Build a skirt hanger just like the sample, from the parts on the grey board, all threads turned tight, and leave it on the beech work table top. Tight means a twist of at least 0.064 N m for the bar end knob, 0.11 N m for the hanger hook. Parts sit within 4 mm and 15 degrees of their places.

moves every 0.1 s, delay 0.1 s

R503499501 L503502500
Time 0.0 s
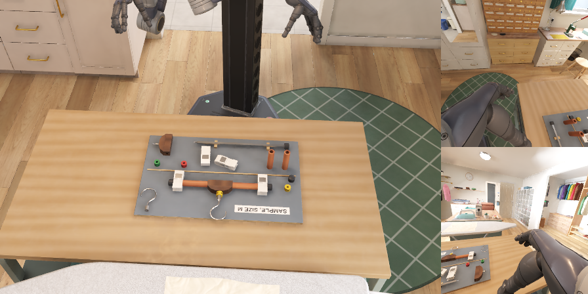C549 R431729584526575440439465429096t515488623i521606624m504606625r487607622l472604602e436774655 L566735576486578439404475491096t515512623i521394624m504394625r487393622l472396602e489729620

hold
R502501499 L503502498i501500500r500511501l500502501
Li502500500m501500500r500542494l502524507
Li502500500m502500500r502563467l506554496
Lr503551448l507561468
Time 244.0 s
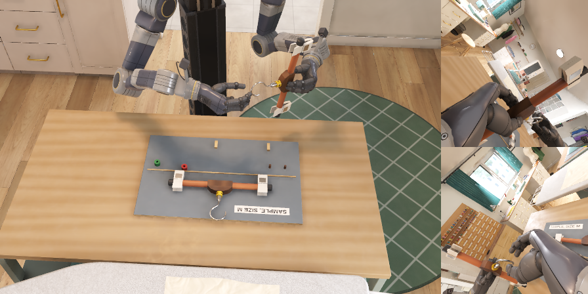C549 R517742518590508542541509409022t515528624i523566626m506565625r490540566l478539560e426780575 L552747535413491452456475586016t514470624i523439625m508439625r490457555l478458550e552790639

R502501502468497486500 L502501502538504518500
R502502503467497485500 L502501502540504520500e565489470
R501502502464497484500 L501501501544504521500
R501502503462496483500 L501501501547505522500e568469457
R501501502460496482500 L501499501548505523500
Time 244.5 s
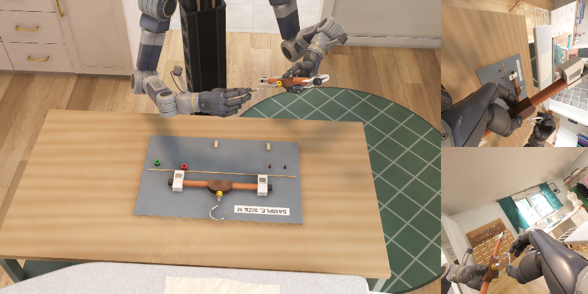C549 R517742519590508542539442429022t515528624i523566626m506565625r490540566l478539560e437786581 L552747535412495454484410540016t514470624i523439625m508439625r490457555l478458550e584783625

R500501502461497482500 L501499501547505522500
R500501502466498484500e500492477 L501498501540504518500
R503501503474498488500 L501498501531503514500
R513502508486499494500 L501499501516502508500
R522502512
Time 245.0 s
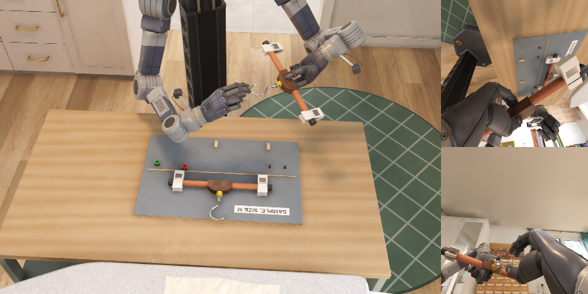C549 R518743520591508542521406472022t515528624i523566626m506565625r490540566l478539560e440783572 L551746535410498457513404477016t515470624i523438625m508439625r490457555l478458550e596771611

R523502512502500502500 L502501502498500500500
R518502509506500504500 L502501502493499497500
R510501505514501506500 L501502501483498492500
R504500502523502510500 L501503501473497487500
R501500501531503515500e488505522 L501503501462496483500
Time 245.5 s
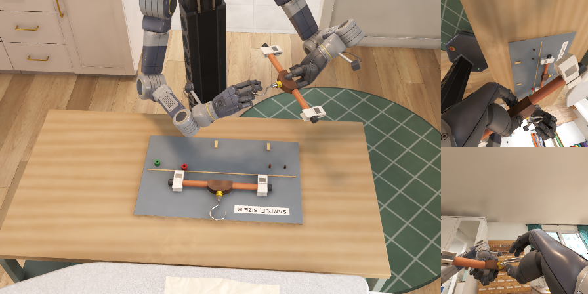C549 R526743523590508542529417453022t515528624i523566626m506565625r490540566l478539560e442785577 L552747535410498456502400501016t515470624i523439625m508439625r490457555l478458550e593775616

R501499501536504518500 L501502501455496479500t504472489m498516492
R502499500537504518500e482499512 L502502501454496478500
R502500499537504517500 L503503501456496480500
R502501499535503516500e474491493 L503503500459496481500
R503501499534503516500t501501500 L502503499460496481500
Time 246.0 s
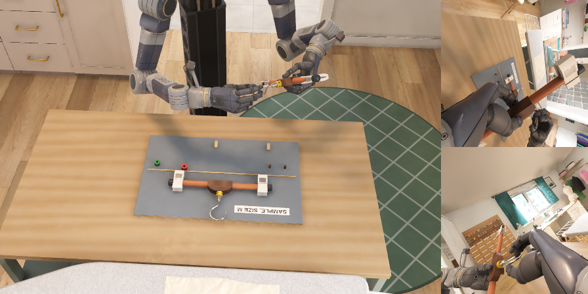C549 R526743523590508542543476413023t515528624i523566626m506565625r490540566l478539560e432784580 L552747535412493453466440572016t516470624i523438625m508439625r490457555l478458550e566789633

R503501499533503516500m501500501 L502503500461496481500
R503501499532503515500 L502503500464496483500
R504501499530503514500 L502503500465496483500
R504501500530503514500 L502503500465496483500
R503501500530503514500e482474476 L502503500465497484500
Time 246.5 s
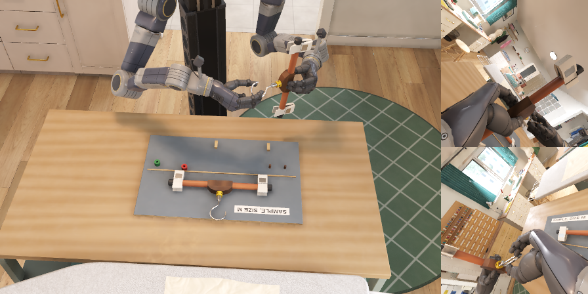C549 R526743522590508542536539415022t515528624i523566626m507566626r490540566l478539560e423772563 L552747534412488453452513587016t516470624i523438625m508440624r490457555l478458550e547790641

R502501500529503514500m499499499 L502502499465497484500
R502501500530503514500 L502501499464496483500
R502502501531503514500 L502501500463496483500
R502502500530503514500e493475483 L502500500463496483500
R502501500528503513500 L503499500466496485500
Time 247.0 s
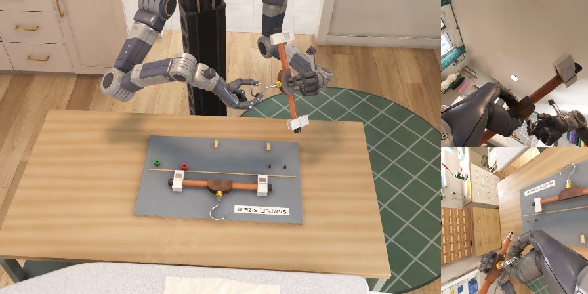C549 R526743521590508542515585450022t515528624i523566626m506565625r490540566l478539560e421756546 L552747533411485457463577552016t517470624i523438625m508440624r490457555l478458550e559790636

R502501501523502511500 L502498500471497488500
R501501501513501507500m500501500 L502499501483498493500
R501501501
hold
hold
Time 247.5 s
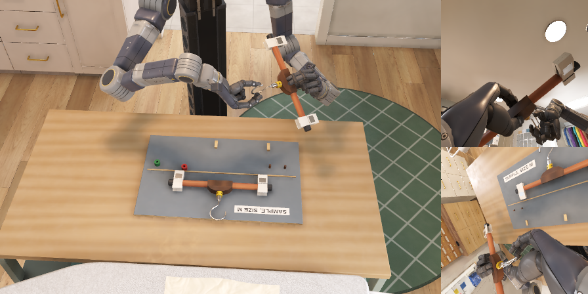C549 R526744521590509542505595470022t515528624i523566626m506565625r490540566l478539560e424750541 L552747533410485458471592528016t517470624i523438625m508440624r490457555l478458550e567788630

hold
R502501501499500500500m500500501
R500501500494499497500 L502501500505501503500t500471488i499511496m498514493
R495500499487499494500 L501501500513503506500
R483498494479498490500 L500502501524504511500
R474497490472498488500e474529541 L500502503533504515500
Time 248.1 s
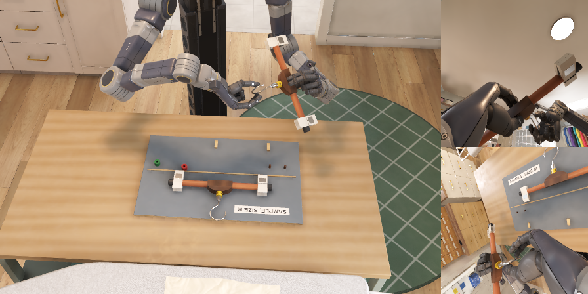C549 R524743520590508542512590457022t515529624i523566626m506566626r490540566l478539560e420756547 L553747533410485459467585541016t516470624i523439625m507440624r490457555l478458550e562789634

R481497493472498488500m500500499e481529541 L500502503533503516500
R495499499475498489500e492529537 L501501503531502515500
R503501501475497488500e500531537 L502502502532503515500
R503501501473497488500 L502502502533504516500
R502500502471498487500 L501501503534504517500
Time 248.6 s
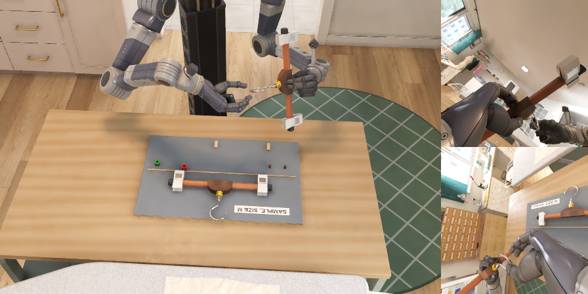C549 R518742518590508543533552421022t515529624i523566626m506565625r490540566l478539560e419770563 L552748534412486455453533582016t515470624i524439625m507440624r490457555l478458550e548790641

R501501502471498487500 L500501504535504517500
R501501503472498487500 L501501503536503517500
R502501502471497487500 L502501502537503517500t504471489i499510497m498515493
R502501502469497486500e517516526 L502501502538504518500
R502501502468497486500 L502501502538504518500
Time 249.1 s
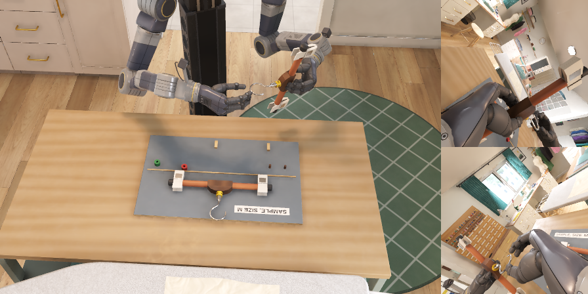C549 R517742518590508542543493410022t515529624i523566626m506565625r490540566l478539560e430783579 L552747535412490453460460582016t514470624i524439625m507439624r490457555l478458550e559790636

R501501502471498488500 L501501502535503516500
R504502504478498490500 L501501502527502513500
R513503508488499495500 L501501502515501507500
R521503511 L501501501504501502500
R522502512502500502500 L502501501497500499500
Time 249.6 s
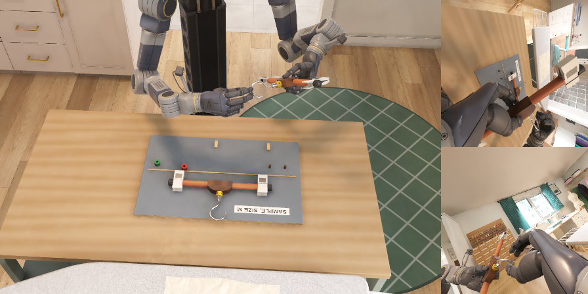C549 R521742520590508542541453422022t515529624i523566626m506565625r490540566l478539560e437786582 L551747535412494452476420555016t515470624i524438625m507439625r490457555l478458550e574787628

R518502509506501503500 L502501501493500497500
R511501504512501506500e491498501 L502502501486499493500
R505501501519502509500e485495496 L502503500477498490500
R501501500526503513500 L502503500469497486500
R502500500530503515500 L502502500464496483500
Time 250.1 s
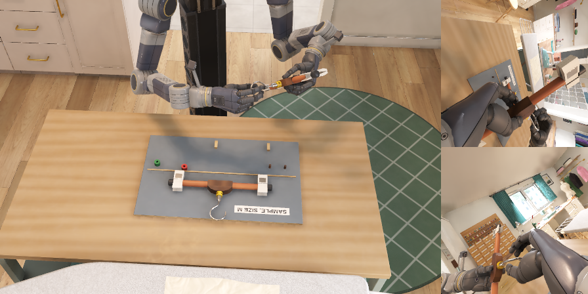C549 R526743523591508542542476413022t515529624i523566626m506565625r490540566l478539560e433784580 L551747535412491453466442574016t515470624i524438625m507439625r490457555l478458550e560790635

R503500500531503515500 L503502500463496482500
R503501499530503514500 L503503499465497483500
R503501499526502512500 L503504499470497486500
R503501500521502510500t500499500 L503503500476497489500
R502501501512502506500e488491495 L502502501486498493500i498512496
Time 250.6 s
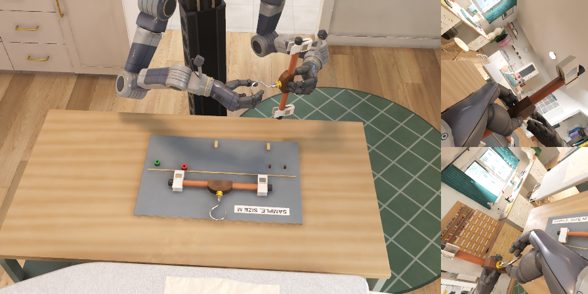C549 R527743522590509542537533413022t515529624i523566626m506566625r490540566l478539560e426775565 L552747534412487454453508588016t515470624i524438625m507439625r490457555l478458550e548790641

R502500501504501502500m500499501 L501502501495499498500
hold
hold
R502501501t501501500
Rm500500499
R502501502504500502500 L502502501497500498500
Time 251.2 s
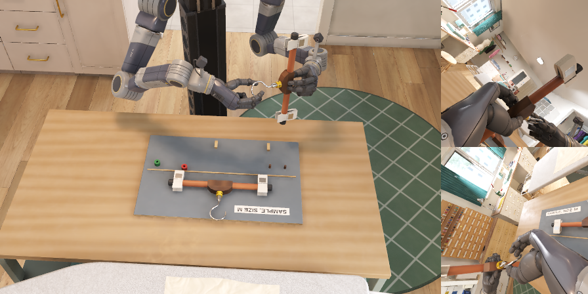C549 R527743522590509542535540415023t514528624i523566626m506565626r490540566l478539560e425774563 L552747534412486454452517586016t516470624i524438625m507439625r490457555l478458550e547790641

R502501502508501504500t502501500 L502501501491499495500
R502501501511501506500 L502501500487498494500
R502501500512501506500m499499500 L502502500485498494500
R502501500510501505500 L502502500488499495500
R502501501
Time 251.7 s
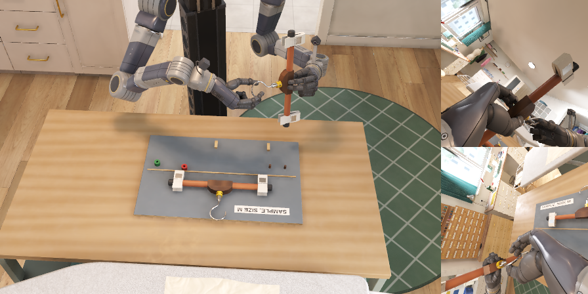C549 R527743522590509542530556423023t514528624i523566626m506566626r490540566l478539560e424769557 L552747533412486455453538579016t517470624i524438625m506440624r490457555l478458550e549790640

Rm500498499
Rt503501500 Lm499513494
hold
hold
hold
R502501501505501502500 L501501501494500497500
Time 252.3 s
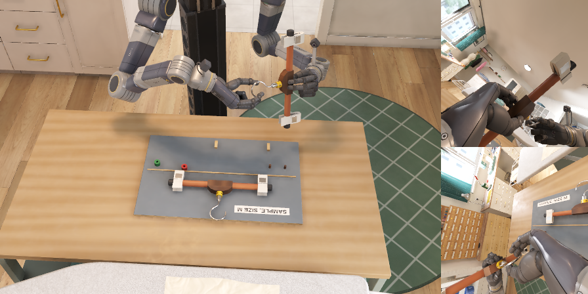C549 R527743522590509542530558424022t515528624i523566626m507565625r490540566l478539560e424769557 L552747533412486455453541579016t518470624i524438625m506440625r490457555l478458550e549790640

R502501501509501504500 L501500501489499495500t500471488i498513495
R502501500511501506500 L502501500487499494500
R502502501510501506500e489491498 L502501500488499494500
R502501501506500503500 L502501501493499497500t498472488m499512494
Rt503501500
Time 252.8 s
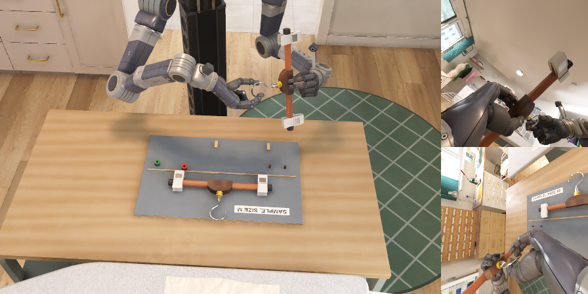C549 R527743522590509542524570433022t514528624i523566626m507566625r490540566l478539560e423764552 L553747533411486456457558569016t518470624i524437625m506441624r490457555l478458550e553790638

Rm499498500 L501500502499500500500
hold
Rt504501500
Lt497472489
R502501501501501501500
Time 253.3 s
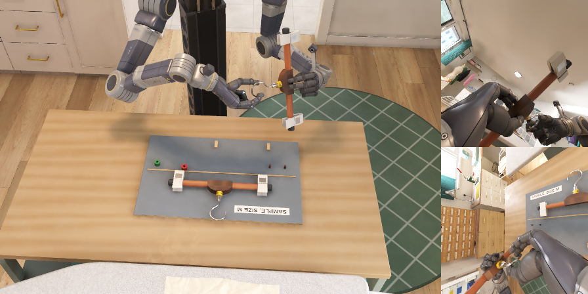C549 R527743522590508542525571434023t514528625i523566626m506565626r490540566l478539560e423764552 L552747533411485456457559568016t518470624i524437625m505441624r490457555l478458550e553790638

R501501501502501501500 L501501501498500499500
R501501502502500502500 L501501501497500499500
R502501501503500502500 L501501501497500499500
R502501501503500502500t505502500 L502501501497499498500
Rm499499499 Lt496472489m500511495
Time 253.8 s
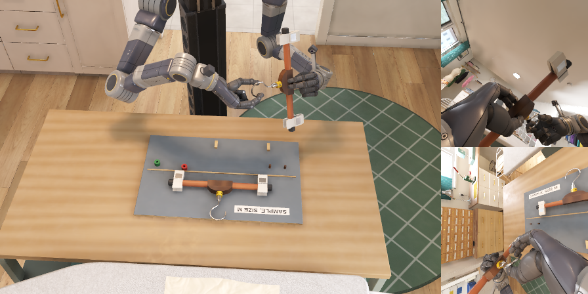C549 R527743522590508542523573436023t514528625i523566626m506565626r490540566l478539560e423763551 L552747533411486457458562566016t518470624i524437625m505441624r490457555l478458550e554790638

L501501501498500500500
hold
Rt505502499
hold
hold
Rm500498499 L502500502
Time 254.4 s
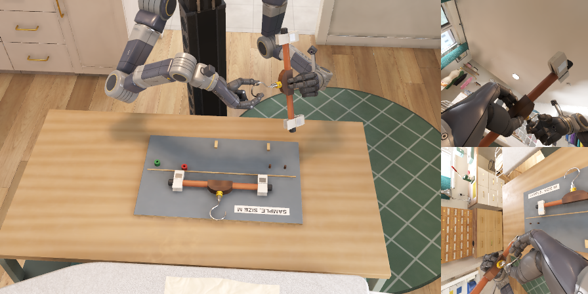C549 R527743522590509542523573436022t515529624i523566626m506566625r490540566l478539560e423763551 L552747533411485457458563565016t517470624i524437625m506441624r490457555l478458550e554790638

Lt495472489
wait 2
Rm499498500
Rt504501500
Rt504491501i500509500m499508500
Rt505481500i500517499m499515499
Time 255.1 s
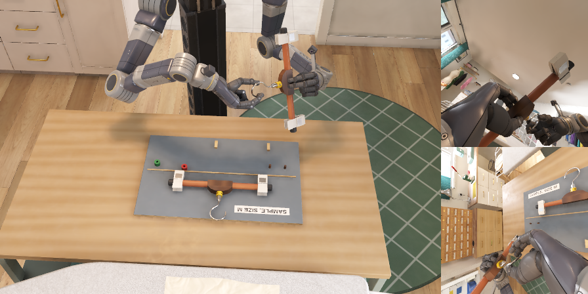C549 R527743522590509542523573436023t515528624i523566626m506566625r490540566l478539560e423763551 L552747533411485457458563565016t516470624i524438625m506441624r490457555l478458550e554790638

Rt505479499m499518499
Rt501486499i500509500m499517499
Rt497497500m500512499 L501501501500500500500t504473490i498510497m500516493
Rt496502501 Lt509474490m499518491
Rt497504501m500502501
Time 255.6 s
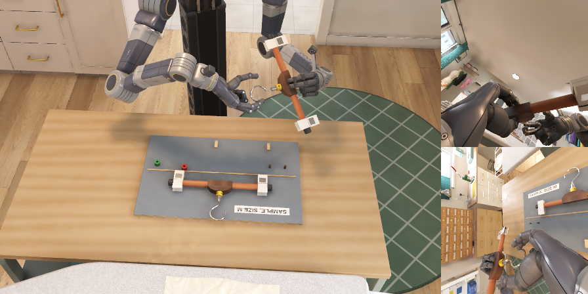C549 R527743522590509542523574436063t517508624i523583626m505589624r490540566l478539560e423763551 L552747533411485457458563565015t506469623i524441625m507437626r490457555l478458550e554790638

Rm500496501 Lt510473490
Rt499501500m501493501
Rm501493501 Lt509472490i498510496
hold
hold
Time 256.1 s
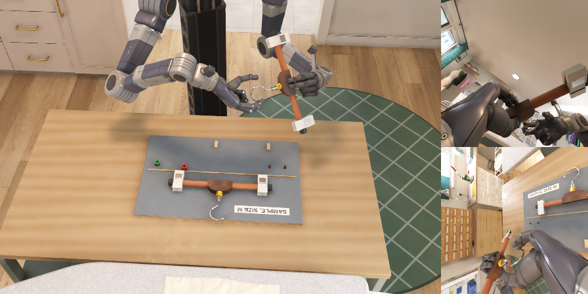C549 R527743522590509542523574436057t515511625i523583626m506584625r490540566l478539560e423763551 L552747533411485457458563565016t511470624i523439625m505438625r490457555l478458550e554790638

hold
Lt506471489i499512496m500514494
hold
L502500501
hold
